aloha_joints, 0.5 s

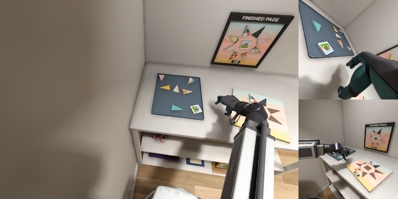R joints 4 83 22 43 -52 -79, 659 69 66, 30 2 -95, 57 80 20, 64, tips 15 7 122, 24 86 123, 6 88 123, -8 31 77, -18 32 70. Torso joints 657. Base. Camera 20 207 770, 55 29 -78, 48 -88 0
[0.069, 1.453, 0.022, 0.752, -0.903, -1.382, 0.69, 0.015, 0.007, 0.122, 0.024, 0.086, 0.123, 0.006, 0.088, 0.123, -0.008, 0.031, 0.077, -0.018, 0.032, 0.070, 0.657, 0.000, 0.000, 0.000]

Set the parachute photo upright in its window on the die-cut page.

[-0.190, 1.476, 0.032, 0.428, -0.928, -0.757, 0.71, 0.015, 0.007, 0.122, 0.024, 0.088, 0.123, 0.006, 0.088, 0.123, -0.008, 0.031, 0.078, -0.018, 0.032, 0.071, 0.657, 0.000, 0.000, 0.000]
